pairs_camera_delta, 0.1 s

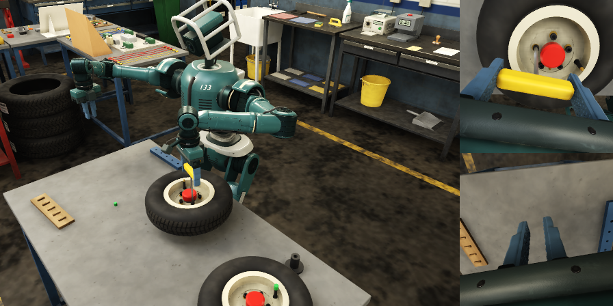R -582 -161 1540, 0 85 52, 65 -39 65, 20. L -129 72 1214, -1 85 52, -49 -46 74, 84. Base. Camera 922, 1 -85 -53

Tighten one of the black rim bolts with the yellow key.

R: position x=+0 y=+0 z=+0 | L: position x=+0 y=-3 z=-2 rotation rx=+0.0 ry=+1.7 rz=+1.1 grip=-9 | base forward=+0 left=+0 turn_left=+0.0
